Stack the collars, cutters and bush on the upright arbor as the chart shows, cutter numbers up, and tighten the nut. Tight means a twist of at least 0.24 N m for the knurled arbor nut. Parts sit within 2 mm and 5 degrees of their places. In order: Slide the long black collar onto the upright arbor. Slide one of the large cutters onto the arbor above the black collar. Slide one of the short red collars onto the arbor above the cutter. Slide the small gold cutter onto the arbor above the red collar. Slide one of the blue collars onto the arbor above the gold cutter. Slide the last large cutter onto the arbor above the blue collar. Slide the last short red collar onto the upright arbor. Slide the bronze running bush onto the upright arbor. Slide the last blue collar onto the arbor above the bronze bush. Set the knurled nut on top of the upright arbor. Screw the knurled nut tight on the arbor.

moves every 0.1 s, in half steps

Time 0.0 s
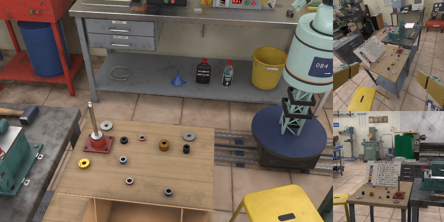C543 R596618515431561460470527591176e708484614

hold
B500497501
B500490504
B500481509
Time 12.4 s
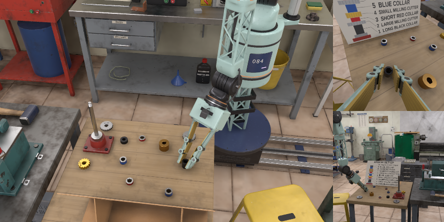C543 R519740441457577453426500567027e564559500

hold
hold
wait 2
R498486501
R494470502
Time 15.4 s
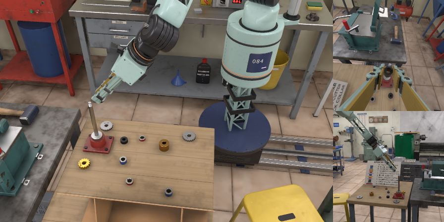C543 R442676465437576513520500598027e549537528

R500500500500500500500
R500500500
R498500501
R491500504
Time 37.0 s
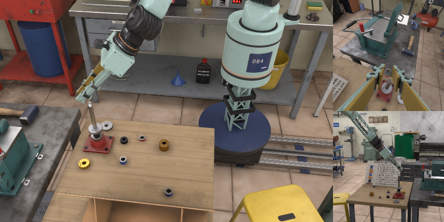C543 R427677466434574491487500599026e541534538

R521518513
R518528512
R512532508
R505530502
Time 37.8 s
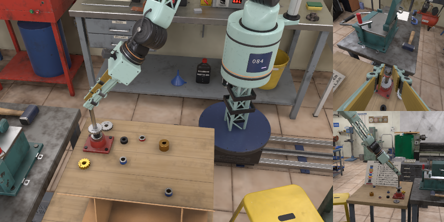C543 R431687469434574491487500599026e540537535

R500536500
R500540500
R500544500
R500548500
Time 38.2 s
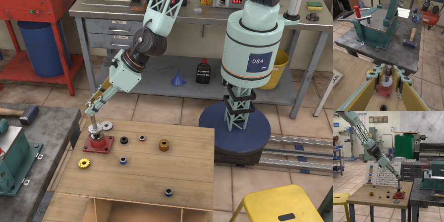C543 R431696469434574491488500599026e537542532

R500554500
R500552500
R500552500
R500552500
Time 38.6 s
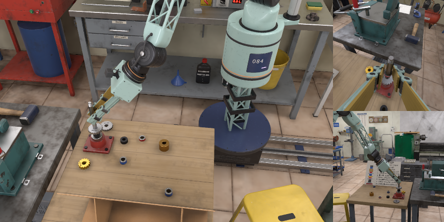C543 R431707469434574491488500599026e533549528

R500544500
R500534500
R500520500
R500510500500500500517
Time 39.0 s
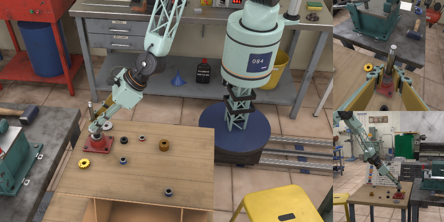C543 R431715469433574491488500599026e531554525

R500504500
hold
hold
hold
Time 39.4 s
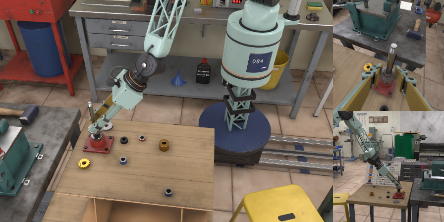C543 R431715469433574491488500599044e531555525

hold
hold
R512492502
R528486499
R555482486505504502500
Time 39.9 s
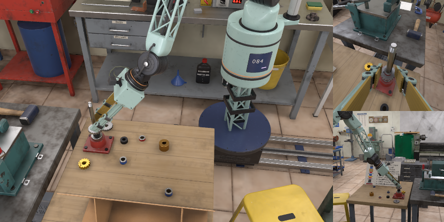C543 R432714469433574491488501599044e532553525

R574488469509510507522
R569498443514518512500
R548510428514524514500
R514522423512532512500
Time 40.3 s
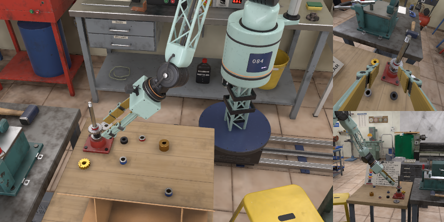C543 R446713458429570503498493600066e544557512

R485522433505536513500
R462520444500538511500
R451518455498538510500
R444514465494536507500
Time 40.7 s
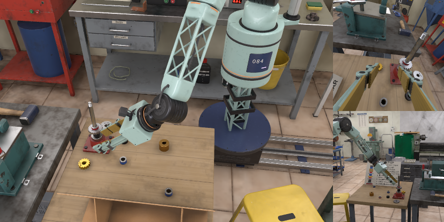C543 R440717446429566526527492596066e544580498

R439516469493536503500
R435520475489534500500
R436528481487530499500
R443532493487524501500
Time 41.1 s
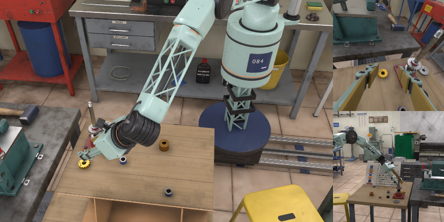C543 R428721441440570540552496585066e534604494

R451536503489518500500
R466530507494510500500
R480516508
R493506503
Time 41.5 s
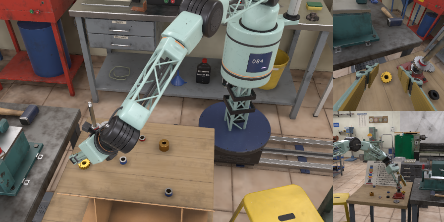C543 R421727442446573542561499580066e528617494

R496502502499498503500
hold
hold
R500510500
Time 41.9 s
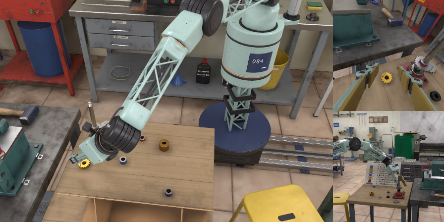C543 R420727442445572542560500580066e528616494

R500524500
R500540500
R500546500
R500546500
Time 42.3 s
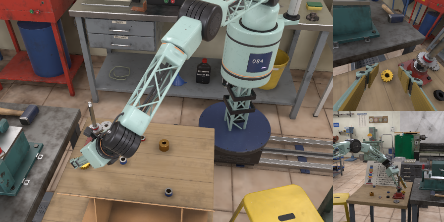C543 R420733442445572542560500580066e528622493

R499540498
R499526498
R500516500
hold
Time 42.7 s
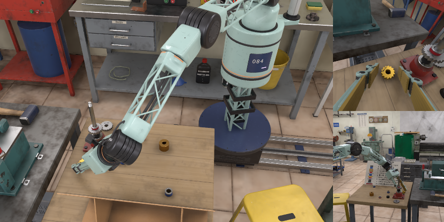C543 R420741442445572542560499580066e527627493

hold
hold
R500500500500500500460
R500500500500500500460
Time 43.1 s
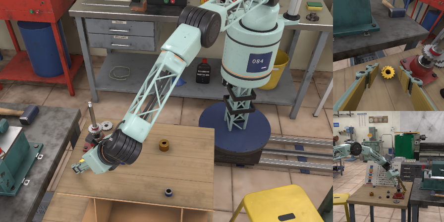C543 R420741442445572542560500580065e527626493

R500500500500500500460
R500500500500500500460
R500500500500500500460
R500500500500500500490
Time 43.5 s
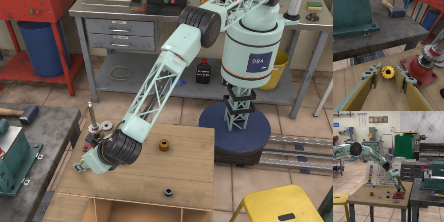C543 R420741442445572542560500580043e527626493

R500500500500500500490
R500500500500500500490
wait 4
R500488500
R498470501
R496440502501490502500
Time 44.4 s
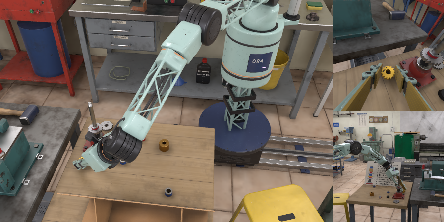C543 R420738442444572542560500580043e528624493

R494418502503478503500
R494408502504470505500
R494414502503468503500
R493424505503468503500
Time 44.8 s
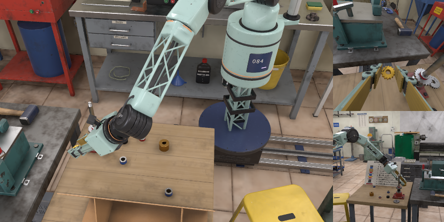C543 R419719442432568529539500592043e531599497

R493428505503468501500
R493432505502466499500
R495432509502466499500
R498434512501466497500
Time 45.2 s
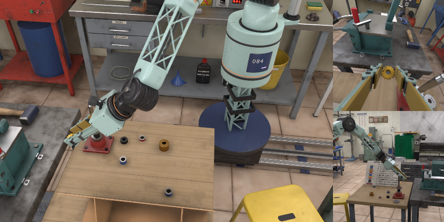C543 R417704444426566511514499599043e534576506

R502436514500466496500
R507434521500466494500
R510434528500466494500
R518436538499466492500
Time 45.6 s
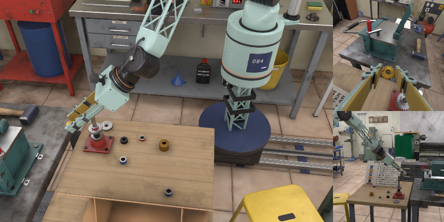C543 R419690448426567492488498599043e536556520

R522438547501468491500
R526442552501472491500
R528448551501476491500
R525462546501482491500
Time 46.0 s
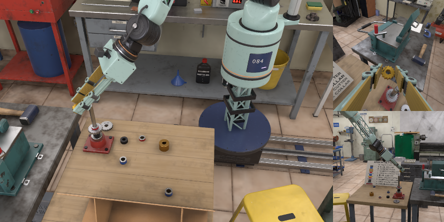C543 R424680457432570478469499595043e538537537

R519474535501490493500
R510490520
R502496510
R500498504
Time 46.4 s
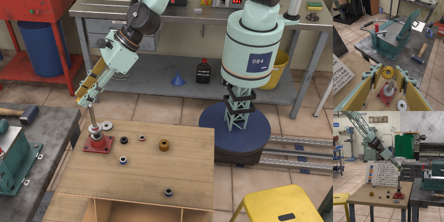C543 R427676463435572475464500593043e540531543

hold
hold
hold
R504502509
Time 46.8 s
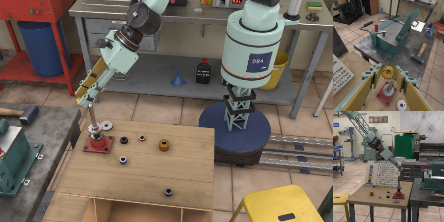C543 R427676463435572476465500594043e540531543

R510506520
R517516530500498500500
R518528534
R511532521
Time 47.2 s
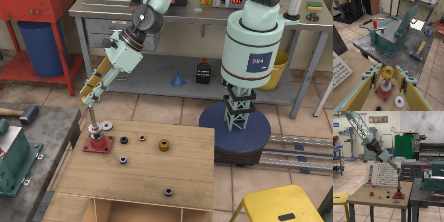C543 R430680469435572475464500593043e540530545

R504532509
R501532502
R500530500
R502528499
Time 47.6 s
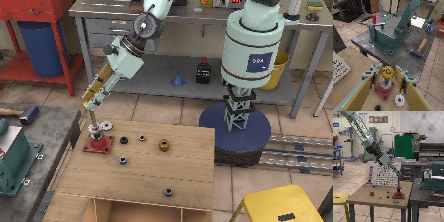C543 R431687469435572475464500593043e538533543

R501532502
R500540500
R500546500
R500552500
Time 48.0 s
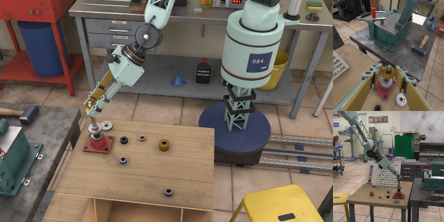C543 R431696469435572476464499593043e535538539

R500554500
R500556500
R500556500
R500548500
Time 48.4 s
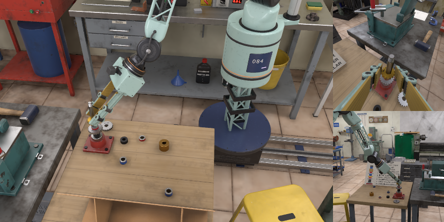C543 R431708469435572476464500593043e530546535

R500538500
R500524500
R500510500500500500518
hold
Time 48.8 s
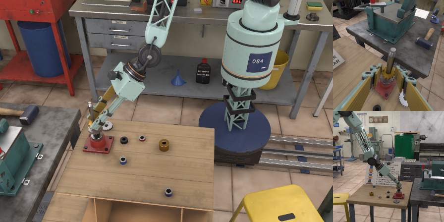C543 R431712469435572475464500593043e528549533

hold
hold
hold
hold
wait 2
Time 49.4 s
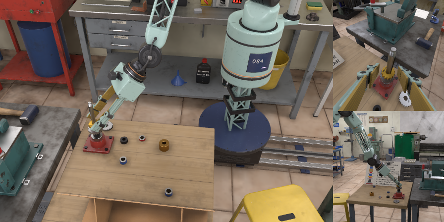C543 R431712469435572476464500593062e528550533

R508496503
R521490504
R544484497501508502500
R561486485500518504486
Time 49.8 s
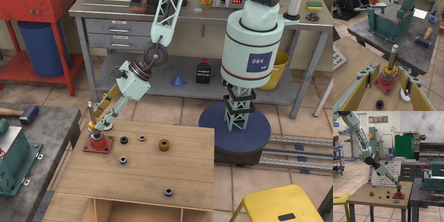C543 R435710470435572476466500594062e531547532

R563496474501528508500
R551508470504534509500
R534520467504536509500
R519524468503538507500
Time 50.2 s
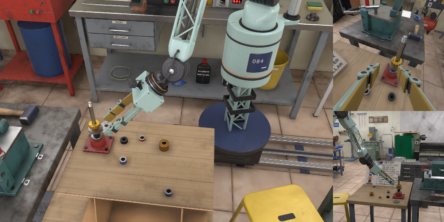C543 R447712463427568494490498600054e542551519

R510528468503538507500
R511528469500536506500
R514526470500536504500
R515524472498534501500
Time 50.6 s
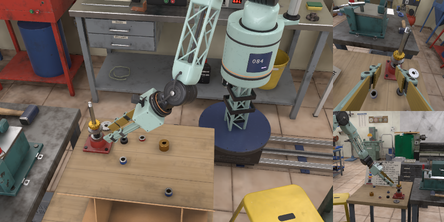C543 R449717456426566514517498598048e547564505

R519526473497534499500
R520524474497534497500
R523524471495534493500
R523526471494532490500
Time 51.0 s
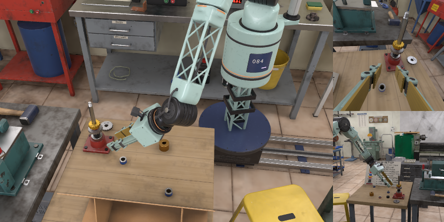C543 R454722450435570530542500591048e548577497

R523524473494526490500
R522522474494518492500
R516516482496510495500
R510508487
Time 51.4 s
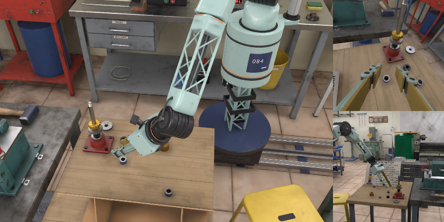C543 R458726446443574536553500585048e548585493

R505504496499500498500
hold
R498500501
hold
R500502500
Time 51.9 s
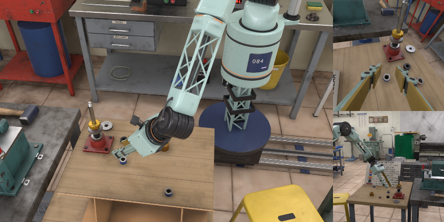C543 R458727445443574536553500585048e548585493

R500512500
R499524498
R499538498
R500546500
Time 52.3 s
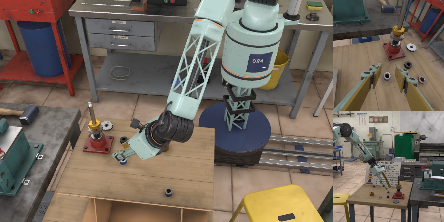C543 R458731445444575536553499585048e547589492

R500546500
R500540500
R500526500
R502514499
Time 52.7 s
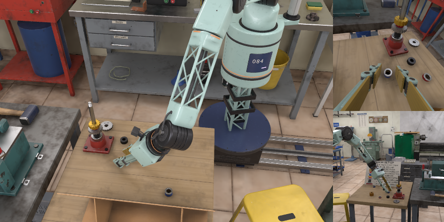C543 R458740445443574536553499585048e546595490

hold
hold
hold
R498500501500500500460
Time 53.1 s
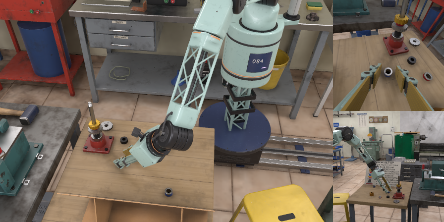C543 R458740445443574535553500585048e546595490

R498500501500500500460
R500500500500500500460
R502500499500500500460
R500500500500500500469
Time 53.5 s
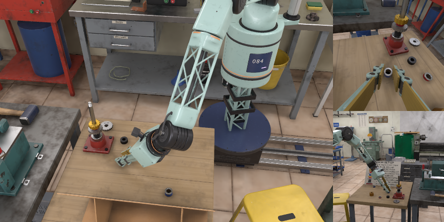C543 R458740445443574536553500585027e546595490

hold
hold
hold
R500486500
R500472500500498500500
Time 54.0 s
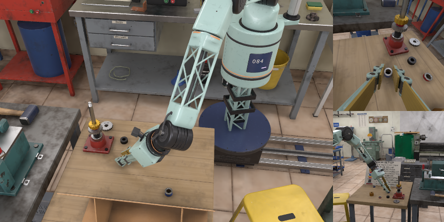C543 R458740445443574535553500585026e546594490

R499458503499488498500
R497452503500474494500
R496452506499466492500
R497456508498464490500
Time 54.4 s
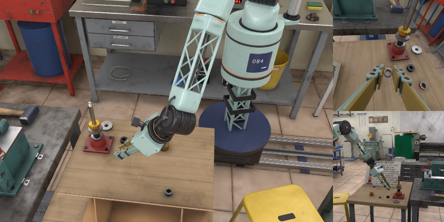C543 R457730446440576525538499593026e548580495

R495464509498464490500
R495464509498464490500
R493466509497464488500
R492468508497464488500
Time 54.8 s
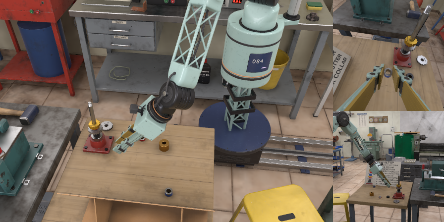C543 R457724447439579510514498599026e547565505

R492470508495464489500
R492472508495464489500
R492470508494464490500
R492472506494462490500
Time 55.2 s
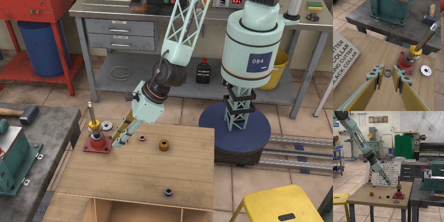C543 R455717449444583492487501599026e543553517

R492472508494462492500
R492472506492462492500
R492474506492462490500
R490474506490464491500
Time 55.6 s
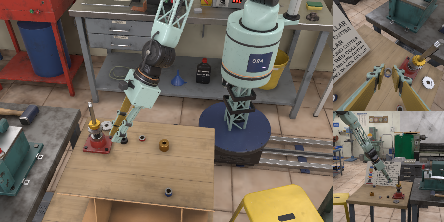C543 R454711450453585475460505592026e538545528

R490474506491462493500
R490474506491462493500
R490476508491462493500
R486472504489462494500
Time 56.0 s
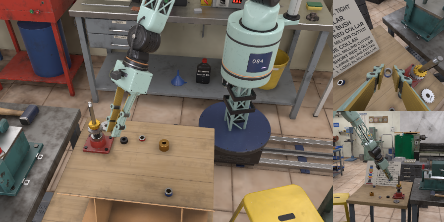C543 R452705451465584459437512577026e532541539

R496482510490462496500
R488472503488462496500
R486474504488462498500
R487474505490462498500
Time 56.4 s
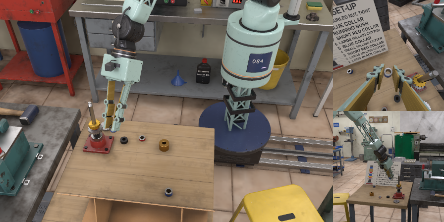C543 R451700452480582446419518556026e524540547

R488474503488462498500
R486476504488462498500
R486476504487462501500
R487476505487462501500
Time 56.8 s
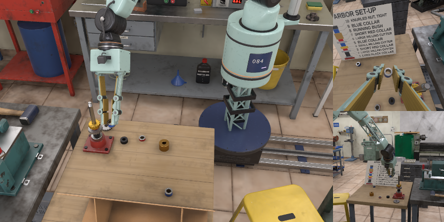C543 R449694454499578437406520527026e517543554

R485476506488462503500
R485478506490464502500
R485478506491464504500
R485480506491462504500
